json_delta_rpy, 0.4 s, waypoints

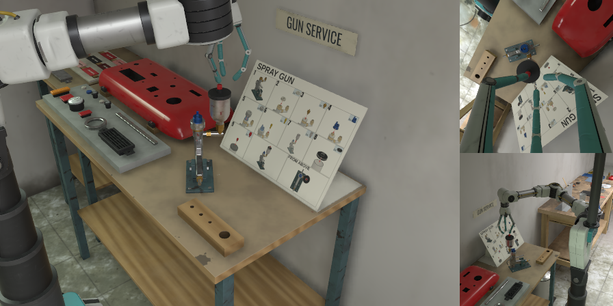R 618 -129 291, 0 0 -100, 99 15 0, 38, tips 0 -27 201, 21 12 200, -21 12 200. Base. Camera -129 -1076 814, 53 65 -54, 78 -63 0

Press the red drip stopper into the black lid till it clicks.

{"arm": {"position": {"x": -0.9, "y": -0.5, "z": 8.7}, "rotation": {"roll": 0.0, "pitch": -0.1, "yaw": 0.0}, "grip": 0.21, "thumb": {"thumb_x": 0.0, "thumb_y": 1.8, "thumb_z": -1.0}, "index": {"index_x": 0.1, "index_y": 0.0, "index_z": -0.1}, "middle": {"middle_x": 0.0, "middle_y": 0.1, "middle_z": -0.1}}, "base": {"forward": 0.1, "left": 0.0, "turn_left": 0.0}}
